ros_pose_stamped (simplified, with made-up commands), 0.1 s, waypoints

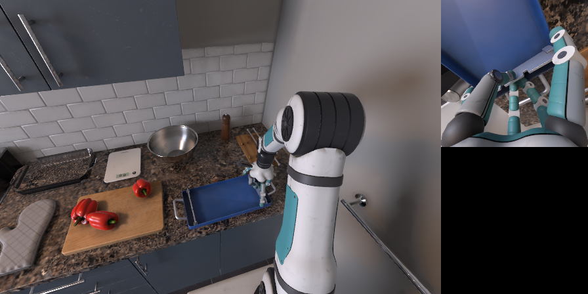R 501 -155 959, 3 0 -100, 5 -100 0, 4, tips 0 -10 147, 89 -29 145, 7 7 147, -6 7 149, -89 -29 145. Base. Head -16 41. Camera 23 163 1678, 72 -21 -66, -28 -96 0
pose: {position: {x: 0.5008, y: -0.1546, z: 0.9592}, orientation: {x: 1.000, y: 0.023, z: 0.015, w: 0.000}}
gripper: {position: 0.0039}
thumb: {thumb_x: 0.0000, thumb_y: -0.0102, thumb_z: 0.1474}
index: {index_x: 0.0889, index_y: -0.0287, index_z: 0.1450}
middle: {middle_x: 0.0072, middle_y: 0.0075, middle_z: 0.1473}
ring: {ring_x: -0.0063, ring_y: 0.0068, ring_z: 0.1486}
little: {little_x: -0.0894, little_y: -0.0290, little_z: 0.1447}
base: {forward: 0.0000, left: 0.0000, turn_left: 0.000}
head: {pan: -0.279, tilt: 0.722}

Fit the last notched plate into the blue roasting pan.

pose: {position: {x: 0.5056, y: -0.1562, z: 0.9786}, orientation: {x: 1.000, y: 0.022, z: 0.015, w: 0.000}}
gripper: {position: 0.0062}
thumb: {thumb_x: 0.0000, thumb_y: -0.0112, thumb_z: 0.1474}
index: {index_x: 0.0897, index_y: -0.0296, index_z: 0.1451}
middle: {middle_x: 0.0065, middle_y: 0.0075, middle_z: 0.1468}
ring: {ring_x: -0.0076, ring_y: 0.0084, ring_z: 0.1478}
base: {forward: 0.0004, left: -0.0005, turn_left: 0.000}
head: {pan: -0.273, tilt: 0.722}
